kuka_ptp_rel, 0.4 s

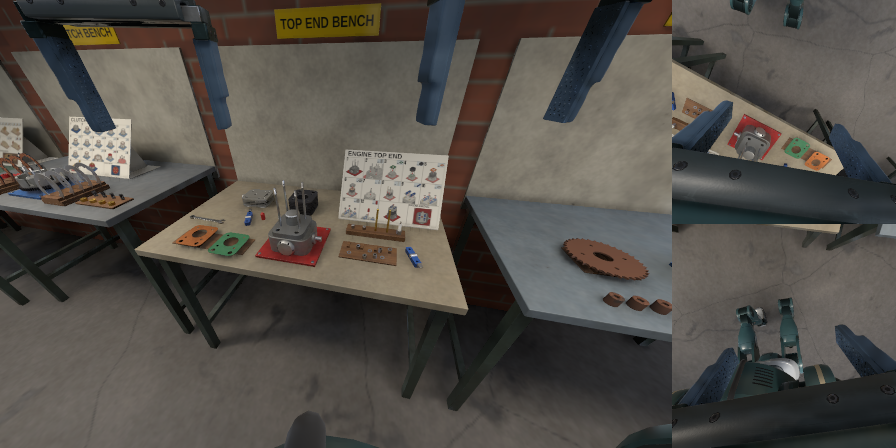R joints 160 35 -112 94 -34 109 -123, 310 -166 515, 0 0 -100, 0 -100 0, 110. L joints 157 24 -125 81 -33 102 -136, 390 144 501, 0 0 -100, 0 100 0, 110. Torso joints 351. Base. Head -6 34. Camera 117 -10 538, 83 -9 -56, -10 -99 0

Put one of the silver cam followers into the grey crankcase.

R: PTP_REL {A1 0.07, A2 0.18, A3 0.00, A4 0.13, A5 -0.01, A6 0.02, A7 0.00}
L: PTP_REL {A1 0.05, A2 -0.10, A3 0.05, A4 0.01, A5 0.05, A6 0.01, A7 0.09}
SET_base({forward 42.7, left 35.0, turn_left -4.97})
